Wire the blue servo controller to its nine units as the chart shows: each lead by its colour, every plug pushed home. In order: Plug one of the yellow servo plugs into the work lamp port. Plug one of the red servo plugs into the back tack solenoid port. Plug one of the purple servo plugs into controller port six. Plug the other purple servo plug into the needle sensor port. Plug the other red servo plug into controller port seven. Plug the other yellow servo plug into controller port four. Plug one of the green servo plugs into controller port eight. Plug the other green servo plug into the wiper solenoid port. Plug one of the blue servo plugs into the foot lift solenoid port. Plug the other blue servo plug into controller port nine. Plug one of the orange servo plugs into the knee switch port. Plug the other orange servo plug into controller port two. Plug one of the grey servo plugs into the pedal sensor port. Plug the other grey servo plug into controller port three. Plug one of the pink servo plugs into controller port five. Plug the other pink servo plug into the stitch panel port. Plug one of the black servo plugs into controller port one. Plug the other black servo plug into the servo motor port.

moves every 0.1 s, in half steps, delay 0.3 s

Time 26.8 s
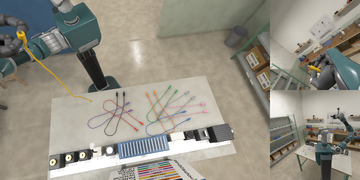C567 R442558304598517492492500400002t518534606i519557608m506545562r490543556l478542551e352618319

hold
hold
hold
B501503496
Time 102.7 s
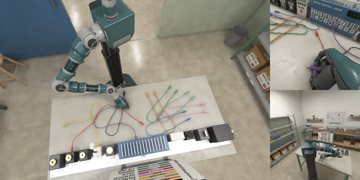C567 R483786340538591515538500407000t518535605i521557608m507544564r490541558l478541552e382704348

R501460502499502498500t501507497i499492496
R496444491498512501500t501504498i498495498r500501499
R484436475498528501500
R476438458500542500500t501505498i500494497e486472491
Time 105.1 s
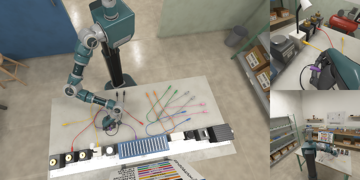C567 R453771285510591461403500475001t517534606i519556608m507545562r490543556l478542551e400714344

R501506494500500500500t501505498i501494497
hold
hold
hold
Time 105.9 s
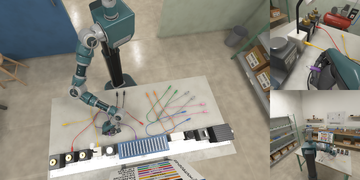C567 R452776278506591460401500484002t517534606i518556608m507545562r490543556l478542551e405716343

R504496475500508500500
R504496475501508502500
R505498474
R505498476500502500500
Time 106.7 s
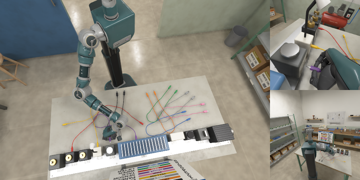C567 R454776268503592461400499492002t517534606i518556608m507545562r490543556l478542551e414716339

R503498498
R503498498
hold
R502498499
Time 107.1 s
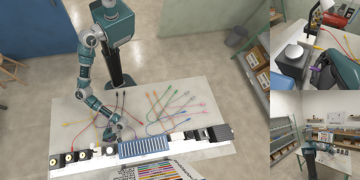C567 R454776266503592460400500492002t517534606i518556608m507545562r490543556l478542551e415715338

Rt500506497i502493496
Rt500507496i502492495
Rt500509496i501491495
Rt501513494i502488493m500500501r500500501l500499501
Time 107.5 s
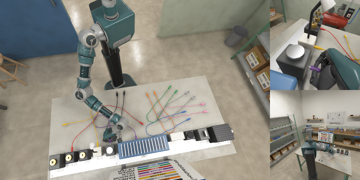C567 R454776266503592460400500492002t517534606i518557608m507545562r490543556l478542551e416715337

R501498502t503519489i504482488
R500498500t503521487i504480486
R500496497l501500500
R502496493i504480486r500500499
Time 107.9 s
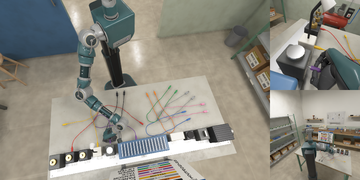C567 R454776265503592460400500492001t516535606i518556608m507545563r490543556l478542551e416715337

R503496490i504480486
R504496489m500500499
R504496489
R506496488
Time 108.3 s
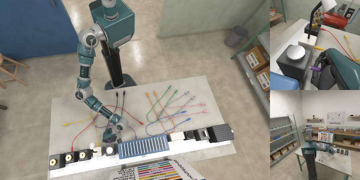C567 R454776265503592460400500492000t515536606i519556608m507545563r490543557l478541551e416715337

R506496485
R506496485
R507496482
R508494481
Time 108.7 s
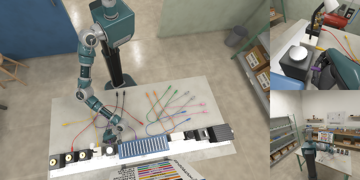C567 R454776264503592461400499492000t514536605i519557608m507545562r490543556l478541551e418715337

hold
hold
hold
R504496495
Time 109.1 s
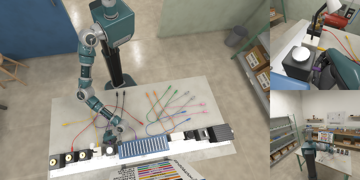C567 R455776262503592461400499492000t513536605i518557608m507545562r490543556l478541551e419714336

R503496500
R501498504
R500498507t505515491i503484490
R500498507t501505497i501494497
Rt499500500i499500500
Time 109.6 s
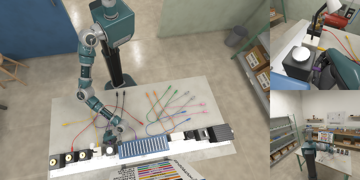C567 R455776262503592460400500492000t513536605i519557608m507545562r490543556l478541551e419714336

Rt498499500i499501500
Rt499498500i500501500
Rt499498499i500501499
Rt500495501i500503499
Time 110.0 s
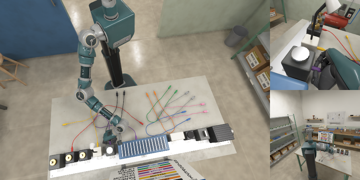C567 R455776262503592460400500492001t514535606i518558608m507545562r490543556l478541551e418715336

Rt500496499i500504499
Rt501499500m500500501r500500501l500500501
R500498503t503501500m500499506r500500503l500500503
R499496506t503501501m500500507r500499503l500499503
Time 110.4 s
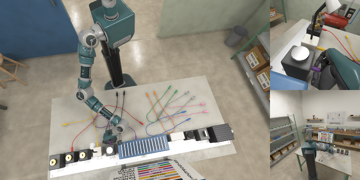C567 R455776263503592460400500492006t513532606i518560608m507545562r490543556l478541551e418715337

R498478514t503500500m500500506r500498506l501498505
R499460526500498500500t502499500i500501500m500500506r500498505l500499503
R507452547500490500500r500500504l500500503
R525456564500478500500t500497500i499503500r500500502l500500502e456492508
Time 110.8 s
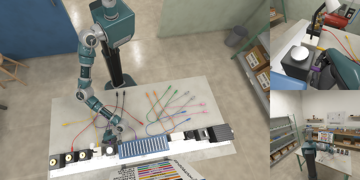C567 R455776263503592460400500492008t515531606i518563607m507544567r490542559l478541554e417715337

R552468566500460500500m500500501r500500502e465492506
R577480557498446501500e481494504
R591492552498438501500l501500501e492498503
R597496553500438500500m500500501r500500501e497500500
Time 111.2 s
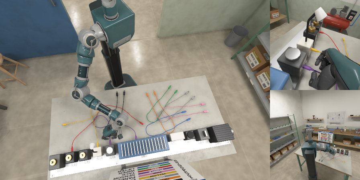C567 R457767272506592461401500484010t517529606i518565608m507544573r490541564l478540558e410714338

R602498557499440498500e507504500
R608500562499444498500l500499501e522508499
R612506564500452500500e540516500
R610514561500464500500e555522504
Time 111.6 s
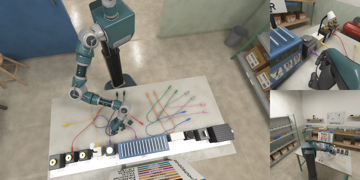C567 R474765283521592466416499446013t517528606i517566608m507544574r490541566l479540559e408713339

R597528553500478497500e562528509
R578542544e561530515
R554548532500498500500
R534548522
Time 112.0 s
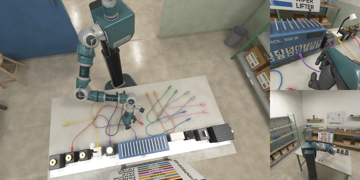C567 R498766296532591475439499420013t517528606i517567608m507544574r490540566l479539560e416716339

R516540511
R505530506
R500516503
hold
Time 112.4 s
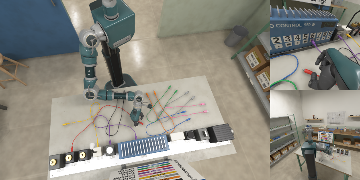C567 R510776302533591477443500418013t517528606i517567608m507544574r490540566l479539560e427722342

hold
hold
R505504496499498498500
R508510491
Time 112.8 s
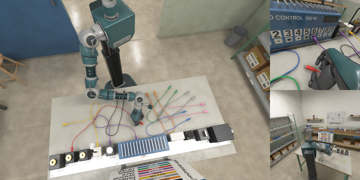C567 R511780303533591477443500418013t517528606i517567608m507544574r490540566l479539560e428723344

R510514487500498500500
R509514488
R505514494
R503516500
R501516502
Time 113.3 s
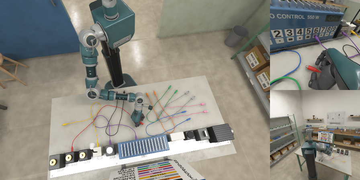C567 R512782301534591477444500417013t517528606i517567608m507544574r490540566l479539560e429723344

R500512503
R500506503
R500504503t501500501
hold
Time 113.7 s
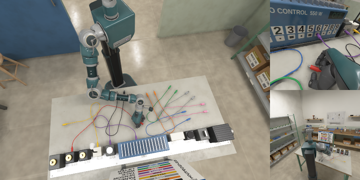C567 R513785300534591477444500417013t517528606i517567608m507544574r490540566l479539560e431724344

Rt500502501i500498500
Rt500504501i500496501
R500504503500500500500
Ri501495500
Rt500502500i501495500
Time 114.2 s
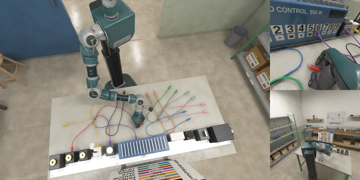C567 R513786300534591477444500417012t517528606i517566607m507544574r490540566l479539560e431724345

Rt500502500i501495500
Rt499503500i500495500
Rt499503500i500495500
Rt500500499i500499499
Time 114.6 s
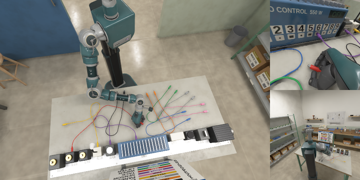C567 R513786300534591477444500417006t518532606i518561608m507544574r490540566l479539560e431724345

Rt500504497i501496497m500500497r500500498l500501498
Rt501509495i502492495r500500497l501500497
Rt501510496m500500497l501500497
Ri501490496m500500497r500500497l501501497
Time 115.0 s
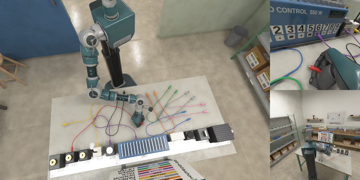C567 R513786300534591477444500417003t518533606i518557608m507544574r490540566l479539560e431724345

Rt500509496m500500497r500500497l501500497
Rm500500497r500500497l500500498
Rm500500497r500500497l500500498
hold
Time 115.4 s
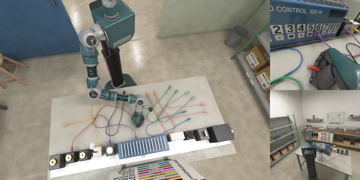C567 R513786300534591477444500417001t518535605i519557607m507544571r490540563l479539556e431724345

Rm500500497r500501497l500501498
R501498504
R501490504m500500497e498492491
R500470503m500501498r499501499l500501499
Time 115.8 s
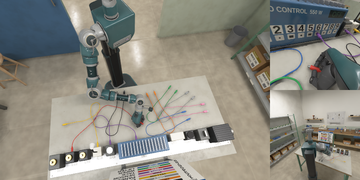C567 R513786300534591477444500417001t518535605i519556607m507544567r491540559l479540553e431724345

R497450500t501506497i502493496r499501499
R480436493500504500500t501503499i501496498m500501499l500501499
R461432484502510499500r500501499
R446452478505524496500t500504498i500495497
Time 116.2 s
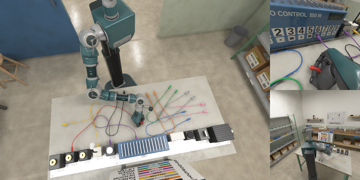C567 R513782300534591477444500417001t518535606i519556608m507545563r490542557l478541552e430723343

R443480477508540494500t500506497i501494497e483494498
R451496481508550491500t500507496i501493496e500502503
R461498484508552491500t500504498i501496498
R467500489506550491500
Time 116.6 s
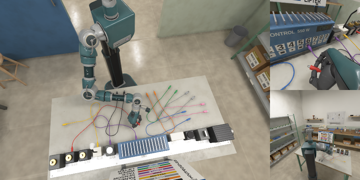C567 R504771296533591475434503425002t518534606i518557608m507545563r490542556l478542551e424720341

R470502490506550491500
R472502489506546491500i501495498
R476502488503542490500
R481510484501532494500
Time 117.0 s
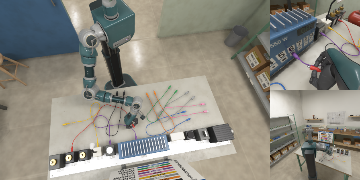C567 R496771292529590469412512454002t518534606i519557608m507545563r490542556l478542551e425722342

R488518481502524496500
R497520480500514497500e514496495
R501516482
R502508489
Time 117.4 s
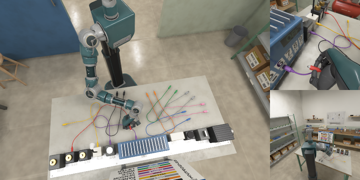C567 R491773289525590464404518479002t518534606i519557608m507545563r490542556l478542551e428724344

hold
hold
hold
R501500494
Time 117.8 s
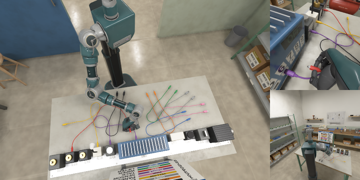C567 R491776285524590463403519484002t518534606i519557608m507545563r490542556l478542551e431723344

R504500485500502500500
R506498478502506499500
R507498475503506500500
R504498472503506500500
R505498474503506500500
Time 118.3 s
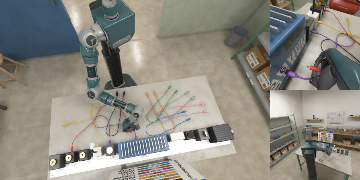C567 R491776283524590462403519484002t518534606i519557608m507545563r490542556l478542551e432723343

R505496474
R504498475500502500500
R503498480
R503498490
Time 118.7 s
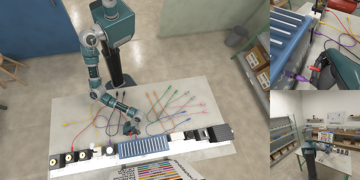C567 R492776277522590463403519489002t518534606i519557608m507545563r490542556l478542551e437721341

R504498495
R504498495t502503499
R504498495t502504499i500494497
R504500495t503505498i501493496r500501500
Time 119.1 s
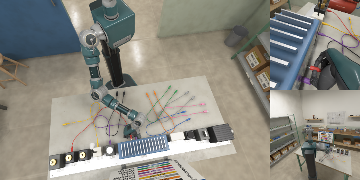C567 R493776273522591464402519490002t517534606i519557608m507545563r490542556l478542551e440719339

Rt502507497
Rt502508496i502492495
Rt502509496i502491495
Rt502510495i502490494
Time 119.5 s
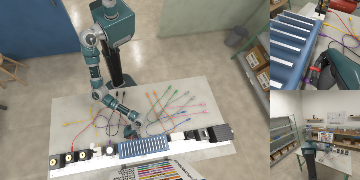C567 R493776272522590463402519490002t518534606i518557608m507545563r490543556l478542551e441719339

Rt502512494i502488493
Rt503518490i503482488m500500501
Rt503519489i504481487
R499498496t503520488
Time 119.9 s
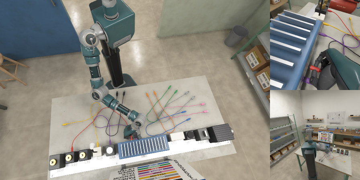C567 R493776272522590463402520490002t518535606i520557607m507545563r490543556l478542551e441719339

R501498492
R502498489m500500499
R502498486
R504498485
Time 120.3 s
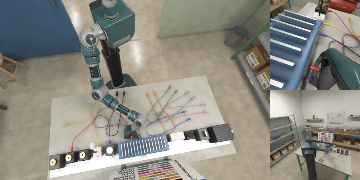C567 R493776272522590464402520490001t518535606i519556607m507545563r490543556l478542551e441719339

R504498482
R505496479
R505496479
R505496484
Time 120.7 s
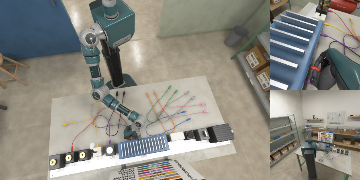C567 R493776270522591464402519490001t517535605i519557608m507545562r490543556l478542551e442718338

hold
hold
R502498493
R502498499
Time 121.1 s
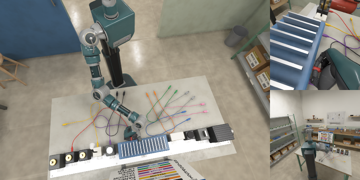C567 R494776269522591464402519490000t516536605i518557608m507545562r490543556l478542551e443717338

R501500504
R499500508t503515491i503484490
R499500508t500505497i501494497
Rt499500500i500501500
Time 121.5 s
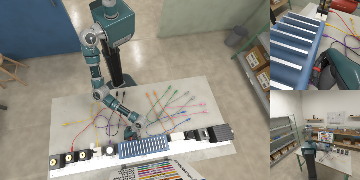C567 R494776269522590463402520490000t516536605i518557608m507545562r490543556l478542551e443718338

Rt499499500
Rt499498500i500502500
Rt499497500
Rt499495501i499503500
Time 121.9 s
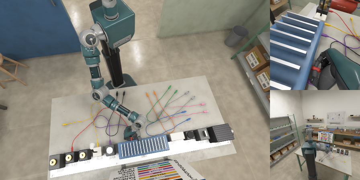C567 R493776270522590463403520490002t516535606i518558608m507545562r490543556l478542551e442718339

hold
Rt499496500
Rt498497499
R502498503
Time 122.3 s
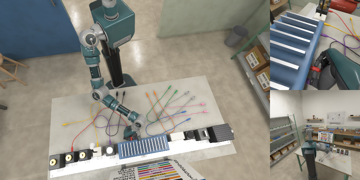C567 R493776270522590463402520490007t516532606i518561608m507545562r490543556l478542551e442718339

R500480513e491496494
R495462526500502500500t499497500i500502499m500499503r500499502l500499501e476498495
R473454545505504496500t501500501m500499506r500500504l501497503e452506503
R447460557508510491500t502500502i500503500r500499504l501498505e430514512
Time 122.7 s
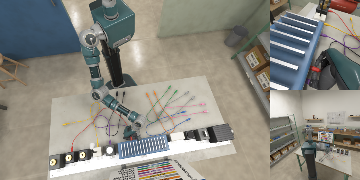C567 R493775270522590464402520490009t515529605i518562608m507545562r490543556l478542551e442718339

R412472556515516484500t502501501m499500506l500499503e401514521
R387482549522522476500t502499500i500502500m499500506r500497504l500500502e383510530
R371488544523524473500t501499500m500499505r500498505l500501503e374502541
R369492542520524473500e373494550
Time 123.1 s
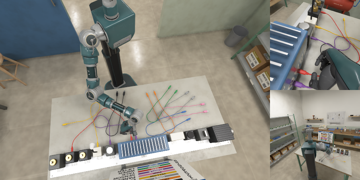C567 R486767280524591466403524495011t516528606i518565608m507544568r490542560l479539555e432720340

R371494541515524474500m500500501l500500503
R371494541512524476500r500500501
R371496541507526480500
R371498541506526481500
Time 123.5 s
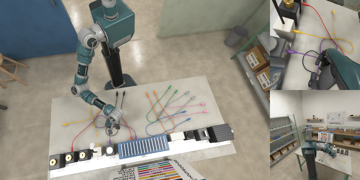C567 R460765289537589474410541516012t517528606i518566608m506543574r490540565l478540558e406721348

R371498541505526484500
R371498541502526486500
R371498541500528490500
R371498541502530496500
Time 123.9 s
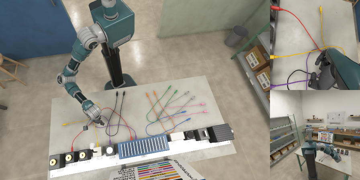C567 R433764297545584472422553534012t517528606i518566608m506544574r490540566l478539559e383716363

R372498543502532506500e464480576
R374498541502536513500e473480565
R373496540504538519500e479480553
R373496540505540521500e484482542
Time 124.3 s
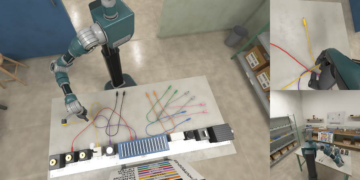C567 R406764305544582463434557549012t517528606i518566608m506544574r490540566l478539559e370711382

R374498539508540524500
R375498540510540527500
R375496540514540529500
R375496540518538534500e484476489
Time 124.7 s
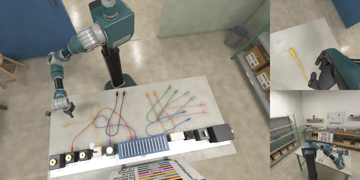C567 R378763313522587457444548568012t517528606i518566608m506544574r490540566l478539559e365707395

R382496535522536536500e483472473
R391498531525534537500e485474464
R406498528524530532500e491480457
R421496524521524529500e493482460
